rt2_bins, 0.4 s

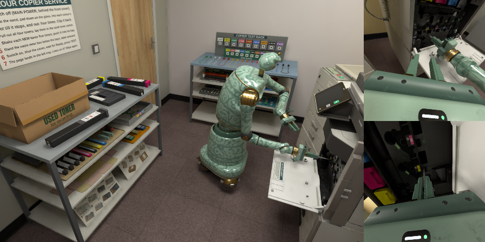R 676 -199 601, 100 1 -2, -2 0 -100, 4. L 529 -9 675, 73 -59 -35, -63 -78 0, 28. Base. Camera 330 -1739 1629, -36 79 -50, 91 41 0

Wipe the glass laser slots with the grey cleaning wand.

0 97 128 128 128 128 128 255 128 128 128 128 128 128 191 128 128 128
